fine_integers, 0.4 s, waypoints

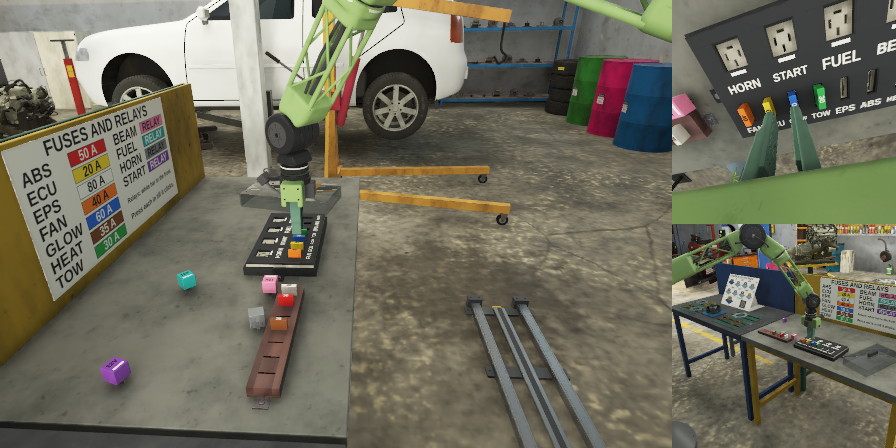R 983 -196 66, 1 0 -100, 38 -92 0, 18. Base. Camera 484 572 510, 42 -81 -42, -89 -45 -2
98343,-19578,6568,-30801,-6136,-83,1805,0,0,0

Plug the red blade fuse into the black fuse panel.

92129,-6280,6661,-30791,-6129,-42,1805,1,-20,2
